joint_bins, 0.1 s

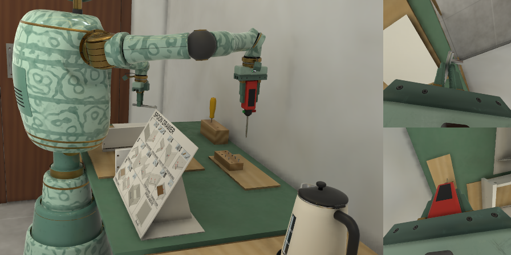R joints 108 52 -103 74 132 -107 -20, 546 -389 317, 3 -1 -100, -97 25 -4, 42. L joints 60 47 -57 62 102 -104 -9, 529 426 108, -3 -4 -100, 77 63 -5, 11. Torso joints 395. Base. Camera -492 -1529 644, 55 79 -28, 83 -55 7

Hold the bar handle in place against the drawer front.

128 128 128 128 128 128 129 74 128 128 128 127 128 128 127 0 128 128 128 128
